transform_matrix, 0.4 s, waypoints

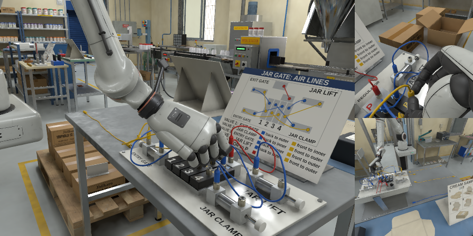R 483 -419 98, 59 12 -80, 17 -98 -2, 0, tips 23 51 156, 26 78 158, 9 65 87, -15 62 78, -32 60 71. Base. Camera -2 -849 390, 63 72 -29, 76 -65 2
matrix: 0.789 0.174 0.589 0.483 0.130 -0.985 0.117 -0.419 0.600 -0.016 -0.800 0.098; gripper: 0.000; thumb: 0.023 0.051 0.156; index: 0.026 0.078 0.158; middle: 0.009 0.065 0.087; ring: -0.015 0.062 0.078; little: -0.032 0.060 0.071
base: 0.000 0.000 0.000

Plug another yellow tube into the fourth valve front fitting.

matrix: 0.789 0.174 0.589 0.483 0.130 -0.985 0.117 -0.419 0.600 -0.016 -0.800 0.082; thumb: 0.025 0.064 0.149; index: 0.028 0.065 0.151; middle: 0.009 0.065 0.088; ring: -0.015 0.062 0.079; little: -0.031 0.060 0.072
